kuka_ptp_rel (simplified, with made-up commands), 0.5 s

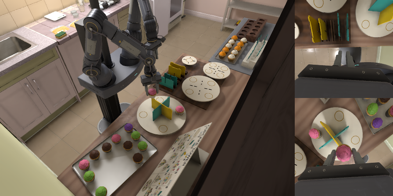R joints -39 31 -21 105 -22 49 72, 450 -110 180, 13 -11 -99, -61 -79 0, 52. L joints -21 -1 7 132 -27 52 37, 305 139 223, 18 -3 -98, -12 -99 0, 13. Torso joints 590. Base. Camera 920 -751 988, -42 53 -73, 81 58 -4

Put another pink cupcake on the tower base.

R: PTP_REL {A1 -5.72, A2 13.73, A3 2.38, A4 -3.28, A5 2.08, A6 -6.23, A7 10.43}
R: GRIP(51.9)
